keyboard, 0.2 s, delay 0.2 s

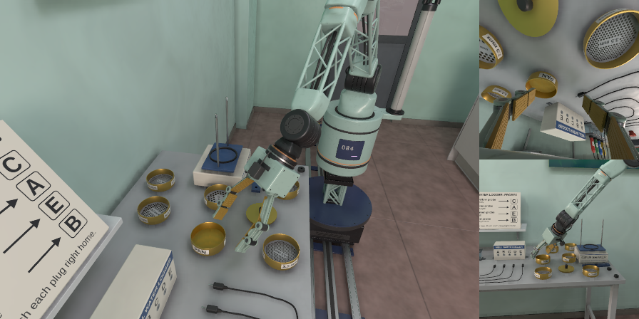R -24 608 557, -55 78 -31, 49 0 -87, 126. Base. Camera 701, 0 55 83, 100 0 0

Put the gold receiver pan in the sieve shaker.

> a15 f6 w15
